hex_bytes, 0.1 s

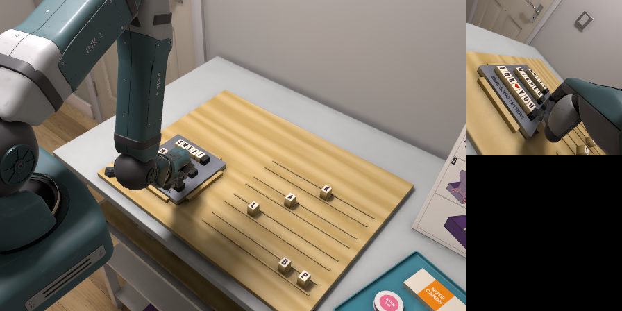R -130 769 747, 9 98 17, 44 -19 88, 0, tips 21 44 80, 17 47 124, 6 44 75. Base. Camera 1627, -1 68 74, 100 1 0

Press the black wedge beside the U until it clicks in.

7FD81978F8037F880DFFF80080080080B7E97F4800800800800800803
